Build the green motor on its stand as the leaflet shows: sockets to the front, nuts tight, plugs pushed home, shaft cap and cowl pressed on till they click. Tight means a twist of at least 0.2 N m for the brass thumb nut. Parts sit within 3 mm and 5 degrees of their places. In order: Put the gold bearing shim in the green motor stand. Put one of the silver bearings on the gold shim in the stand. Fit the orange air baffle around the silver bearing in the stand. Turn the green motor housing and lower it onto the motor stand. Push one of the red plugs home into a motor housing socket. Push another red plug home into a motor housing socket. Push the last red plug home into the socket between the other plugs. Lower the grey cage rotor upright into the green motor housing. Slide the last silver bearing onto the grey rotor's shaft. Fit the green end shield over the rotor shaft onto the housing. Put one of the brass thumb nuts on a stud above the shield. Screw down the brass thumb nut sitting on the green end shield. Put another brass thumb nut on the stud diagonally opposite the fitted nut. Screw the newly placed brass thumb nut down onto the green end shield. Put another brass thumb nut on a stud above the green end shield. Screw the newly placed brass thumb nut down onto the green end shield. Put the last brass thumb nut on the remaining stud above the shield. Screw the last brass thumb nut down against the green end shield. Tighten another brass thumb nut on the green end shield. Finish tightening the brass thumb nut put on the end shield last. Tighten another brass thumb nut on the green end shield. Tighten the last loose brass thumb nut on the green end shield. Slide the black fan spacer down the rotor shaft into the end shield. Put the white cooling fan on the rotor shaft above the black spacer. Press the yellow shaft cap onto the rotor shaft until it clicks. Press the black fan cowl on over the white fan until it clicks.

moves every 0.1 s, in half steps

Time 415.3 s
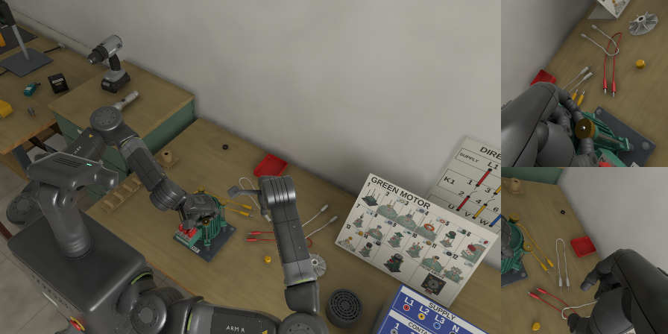C549 R518720406500600500500500600020t515522624i515571625m507544574r490540566l479539560e533698310 L475765420500600500412500453007t518469606i518438608m506456564r490459557l478459552e400704466

L502496496500532500500e478496510
L502498496500534500500i506525483r499499499
L502498496501536498500
L502496496501536498500
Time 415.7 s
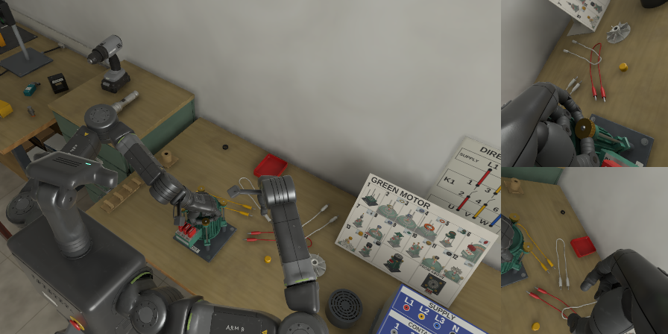C549 R518720406500600500500500600020t515522624i515571625m507544574r490540566l479539560e533698310 L475765420500600501403500475007t518469606i518438608m506455563r490458556l478458551e395704469

L502496496500534500500
L502498496500534500500
L500496496500536500500
L500496496498536499500
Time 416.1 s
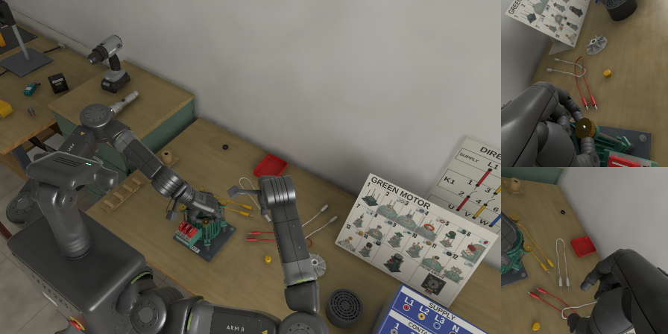C549 R518720406500600500500500600020t515522624i515571625m507544574r490540566l479539560e533698310 L475765420500600501400500499007t519469606i518438608m506455563r490458556l478458551e391705470

L501498494498536499500
L501496494500534500500e492496503
L500496496500534500500
L498496495500536500500
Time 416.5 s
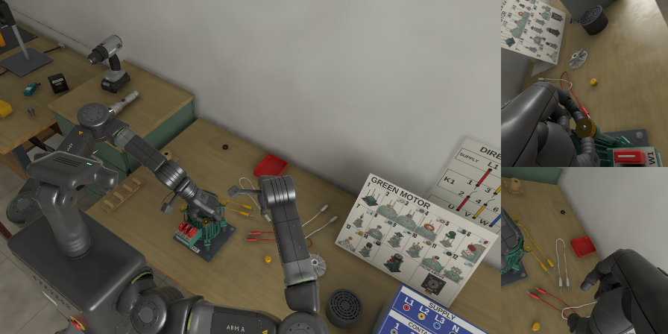C549 R518720406500600500500500600020t515522624i515571625m507544574r490540566l479539560e533698310 L476765420500600500403500523007t519469606i518438608m506455563r490458556l478458551e389705471

L498498495500536500500
L498498495501534498500
L498496495499524497500t501477485r500499499
hold
